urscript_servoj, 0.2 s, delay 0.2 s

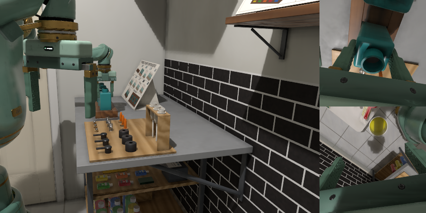R joints 57 61 -38 123 145 -150 44, 385 -314 257, -1 0 -100, -94 34 0, 110. L joints -6 60 16 107 105 -123 -26, 342 509 119, 1 0 -100, 97 25 1, 56. Torso joints 363. Base. Camera 536 -784 375, 6 97 -23, 100 -6 3
servoj([0.9878, 1.0655, -0.6644, 2.1459, 2.5313, -2.6172, 0.7683]) # right
rq_move(0) # right
servoj([-0.1134, 1.0461, 0.2855, 1.8588, 1.8292, -2.1488, -0.4612]) # left
rq_move(126) # left
set_torso([0.363])
set_base([0.000, 0.000, 0.0000])

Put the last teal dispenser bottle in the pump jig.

servoj([-0.1155, 1.0503, 0.2872, 1.8629, 1.8333, -2.1494, -0.4638]) # left
rq_move(84) # left
